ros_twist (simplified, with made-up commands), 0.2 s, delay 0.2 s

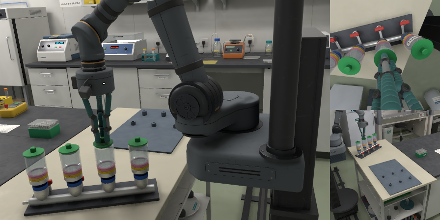R 425 93 211, 0 0 -100, -57 -82 0, 14. Base. Camera -38 846 564, 32 -90 -31, -95 -31 -6

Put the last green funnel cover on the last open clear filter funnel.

twist: {linear: {x: 0.000, y: 0.000, z: -0.016}, angular: {x: 0.00, y: 0.00, z: 0.00}}
gripper: {position: 0.009}
cmd_vel: {linear: {x: 0.000, y: 0.000}, angular: {z: 0.00}}
